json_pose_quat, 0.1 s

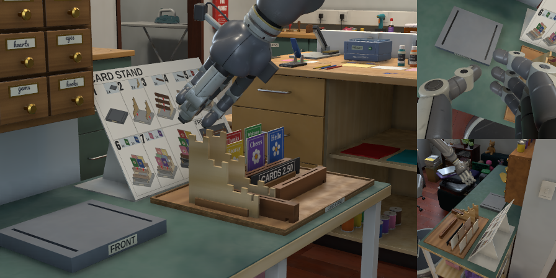R 572 -29 248, 56 -33 -76, -40 -91 9, 15, tips 0 -20 176, 30 18 178, 0 18 178, -30 18 178. Base. Camera 596 1090 448, -4 -97 -22, -100 4 0
{"arm": {"position": [0.572, -0.029, 0.248], "rotation": [0.113, 0.920, -0.179, 0.329], "gripper": 0.015, "thumb": [0.000, -0.020, 0.176], "index": [0.030, 0.018, 0.178], "middle": [0.000, 0.018, 0.178], "ring": [-0.030, 0.018, 0.178]}, "base": [0.000, 0.000, 0.000]}

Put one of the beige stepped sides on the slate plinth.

{"arm": {"position": [0.572, -0.030, 0.248], "rotation": [0.112, 0.920, -0.179, 0.329]}, "base": [0.000, 0.000, -0.112]}
